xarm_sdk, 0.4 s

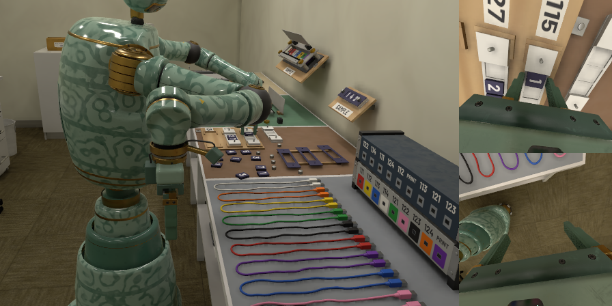R 159 -580 159, 0 0 -100, 0 -100 0, 110. L 504 374 28, -1 0 -100, 100 -2 -1, 43. Base. Camera 154 -1305 557, 15 93 -34, 99 -15 3
right.set_servo_cartesian([159.4, -580.0, 158.9, -180.0, 0.0, 0.0])
right.set_gripper_position(850)
left.set_servo_cartesian([504.4, 374.0, 28.2, -179.6, -0.1, 89.1])
left.set_gripper_position(333)
base.move(0.0, 0.0, 0.0)

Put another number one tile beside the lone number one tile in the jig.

right.set_servo_cartesian([159.3, -580.2, 158.8, -180.0, 0.0, 0.0])
left.set_servo_cartesian([493.3, 342.7, 58.9, -179.7, -0.1, 86.7])
left.set_gripper_position(364)
